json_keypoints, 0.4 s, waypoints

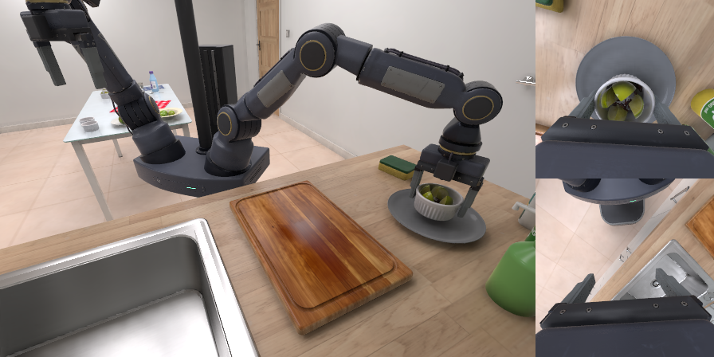R 377 4 1226, 0 0 -100, 0 100 0, 110. L 184 755 961, 0 0 -100, 45 89 0, 91. Camera 761 567 1318, -80 -31 -52, -35 94 -2
{"right": {"points": [377.6, 4.0, 1346.2, 377.3, -61.2, 1226.4, 377.3, 68.8, 1226.1]}, "left": {"points": [184.3, 754.9, 1080.9, 209.1, 804.7, 960.9, 159.1, 705.3, 960.9]}}

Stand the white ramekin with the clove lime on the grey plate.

{"right": {"points": [377.5, 4.1, 1346.2, 377.3, -61.0, 1226.2, 377.3, 69.0, 1226.2]}, "left": {"points": [184.8, 755.4, 1072.8, 207.3, 800.7, 952.8, 161.8, 710.1, 952.9]}}
